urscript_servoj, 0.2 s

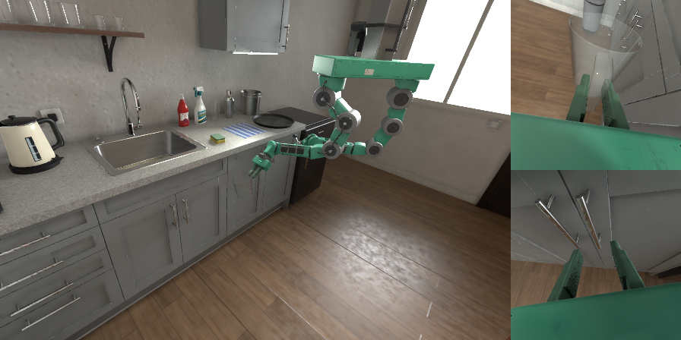R joints -55 -4 11 85 -2 -43 28, 382 248 783, 58 58 -57, 71 -71 0, 48. L joints 40 -54 55 79 -29 -90 -60, 109 579 764, -41 71 -58, 87 50 0, 22. Torso joints 366. Base. Camera -1072 962 1506, 83 -29 -49, -29 -95 7
servoj([-0.9591, -0.0748, 0.1868, 1.4804, -0.0398, -0.7565, 0.4830]) # right
rq_move(137) # right
servoj([0.6933, -0.9489, 0.9577, 1.3715, -0.5126, -1.5772, -1.0460]) # left
rq_move(202) # left
set_torso([0.366])
set_base([0.000, 0.000, 0.0000])

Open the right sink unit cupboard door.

servoj([-0.9585, -0.0764, 0.1927, 1.4960, -0.0266, -0.7787, 0.4808]) # right
servoj([0.6912, -0.9606, 0.9653, 1.3911, -0.5077, -1.5907, -1.0514]) # left
rq_move(255) # left
set_torso([0.349])
